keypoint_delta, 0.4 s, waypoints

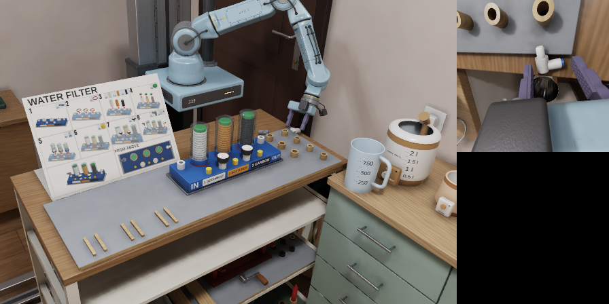R 318 751 1484, -27 85 -46, -73 13 67, 55. Base. Camera 1584, 3 51 86, 100 -5 0

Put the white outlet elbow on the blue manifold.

R497510500465507532535495468 B500500500
